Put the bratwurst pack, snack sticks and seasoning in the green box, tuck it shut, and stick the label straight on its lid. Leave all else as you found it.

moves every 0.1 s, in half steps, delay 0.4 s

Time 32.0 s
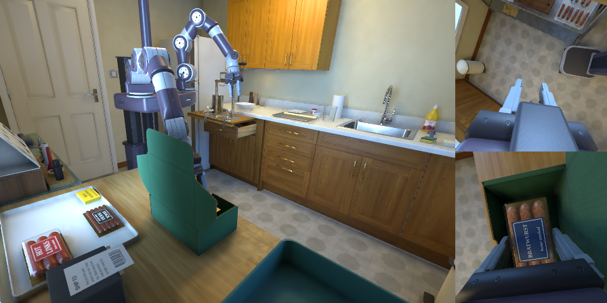C520 R480594396525594477432500426085e438493451 L514531571513592462413529540038e457430602

hold
R499502502500500500510
hold
hold
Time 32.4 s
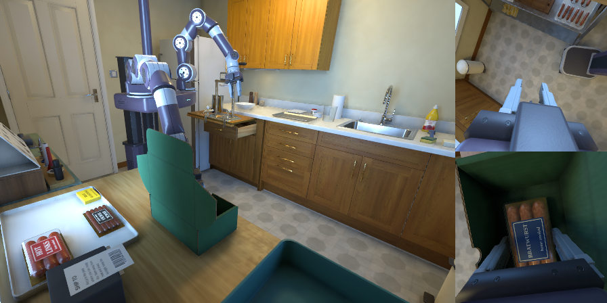C520 R480606396525594477433500426085e439503451 L514531571513592462413529540038e457430602

hold
hold
hold
hold
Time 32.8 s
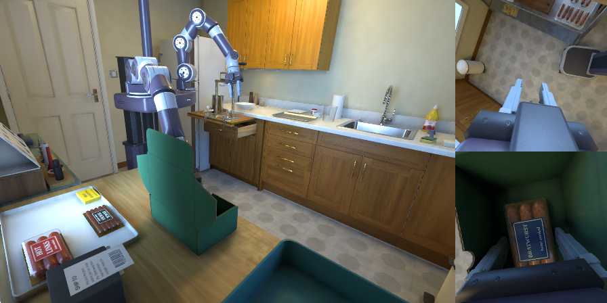C520 R480609396525594477433500426094e438506451 L514531571513592462413529540038e457430602

R498498504
hold
R499498502
hold
R499494502
R500472504
R502448505
R502424505
R503414508
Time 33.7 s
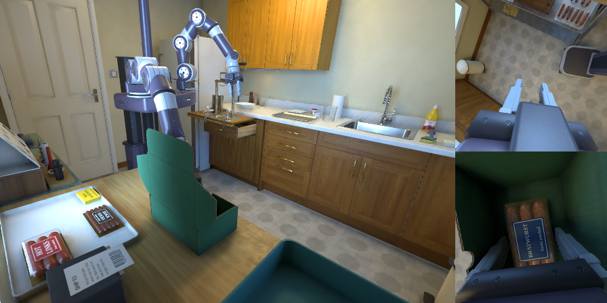C520 R480609396525594477433500426094e439506451 L514531571513592462413529540038e457430602

R499408515502500501500
R491412527504500502500
R473424547509500505500
R460438567513500505500
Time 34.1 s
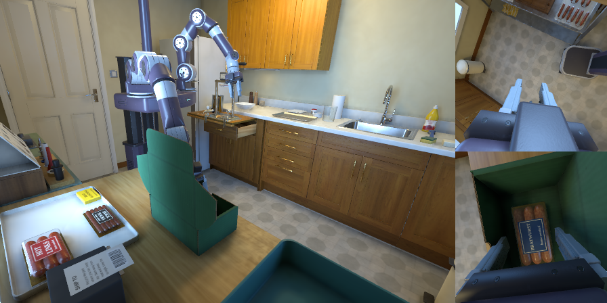C520 R480598397525594477433500426094e439497451 L514531571513592462413529540038e457430602

R447456583517500507500
R439470590520500508500
R430480590522500509500
R423484586520500508500
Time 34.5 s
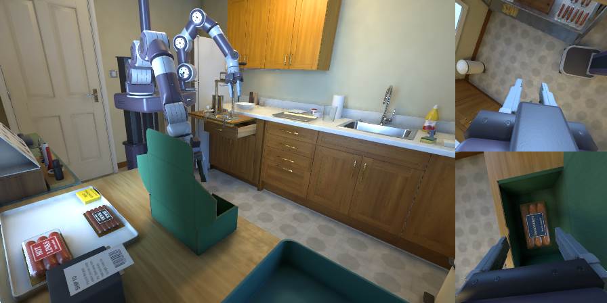C520 R478584402524595479432501426094e437479454 L514531571513592462413529540038e457430602

R415486580519500510500
R410486572518500509500
R403490560517500507500
R400496545515500506500
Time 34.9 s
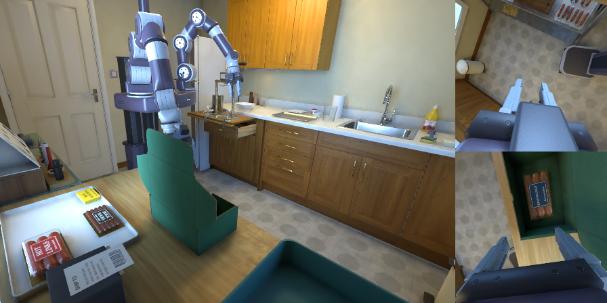C520 R466577419520598490432506427094e433465459 L514531572513592462413529540038e457430602

R398506519
R399516490502500501500
R410526457492500498500
R423534435485500494500
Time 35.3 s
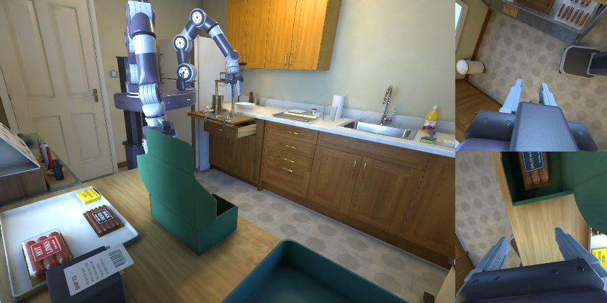C520 R446575434514599503431512428094e425457461 L514531572513592462413529540038e457430602

R433536422481500492500
R436538419480500494500
R436536419480500494500
R437536417479500493500
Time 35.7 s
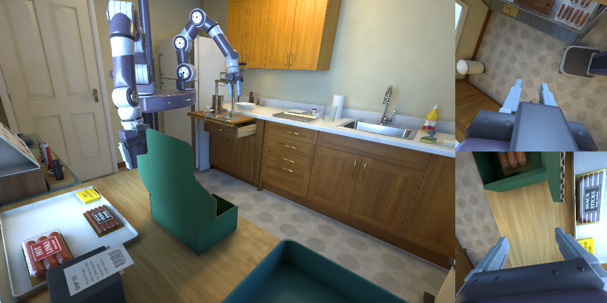C520 R428578432515599503431512428094e412458457 L514531572513592462413529540038e457430602

R441534419480500492500
R444532426481502492500
R456522443484502496500
R469514461488500498500
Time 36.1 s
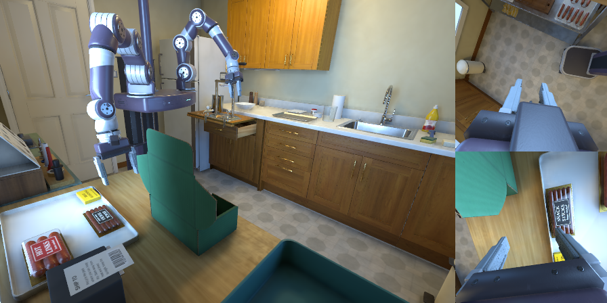C520 R414586413520597489432506427094e401468451 L514531571513592462413529540038e457430602

R483506477492500498500
R491502491
hold
hold
